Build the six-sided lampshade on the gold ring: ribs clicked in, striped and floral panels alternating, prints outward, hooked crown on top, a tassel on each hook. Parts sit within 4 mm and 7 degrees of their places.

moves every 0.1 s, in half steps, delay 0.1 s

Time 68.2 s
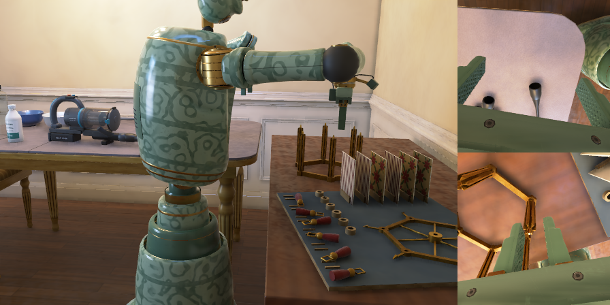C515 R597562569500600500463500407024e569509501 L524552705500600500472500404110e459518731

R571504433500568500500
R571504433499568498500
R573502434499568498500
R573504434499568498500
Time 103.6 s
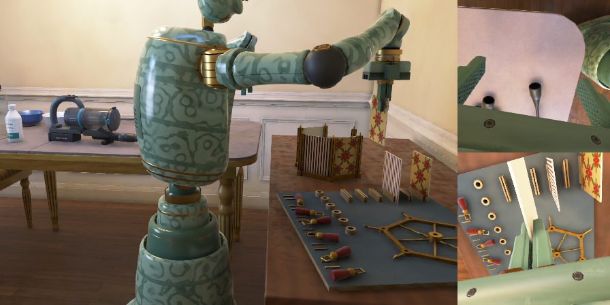C515 R605541534501600500600499506001e558508485 L524552705500600500472500404110e459518731

R439500609501508502500
R439502609501508502500
R437502608501508502500
R437502610501508502500
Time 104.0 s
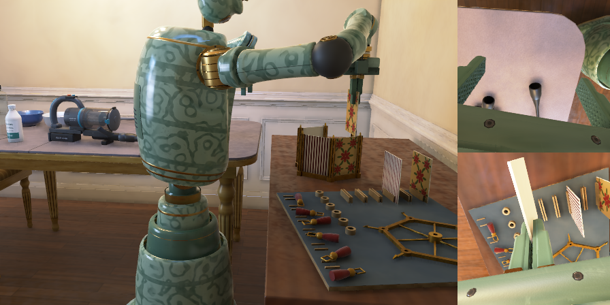C515 R592540557501600499600499500001e564504495 L524552705500600500472500404110e459518731

R437504610501508502500e537486573
R437502610503508500500
R439502609503506500500
R440502605501506502500
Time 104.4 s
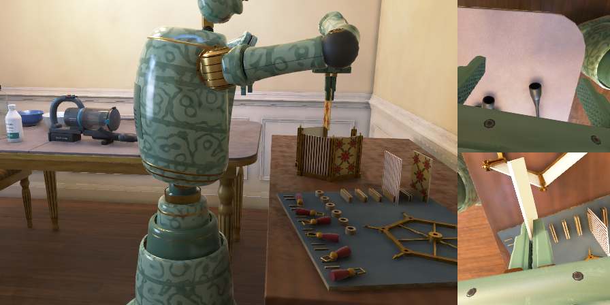C515 R579541580501600499600499494001e571499512 L524552705500600500472500404110e459518731

R445502595501506502500
R456502575503506500500
R468502554503504500500
R481504533
